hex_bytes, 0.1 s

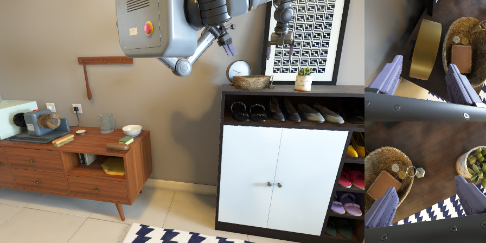R 520 -4 1086, 18 93 33, 88 -1 -47, 94. L 316 -29 1295, 52 85 6, 12 0 -99, 72. Base. Camera 573, 0 31 95, 100 1 0

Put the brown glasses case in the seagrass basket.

8008008008008008000008008008008008008003B47808E983E
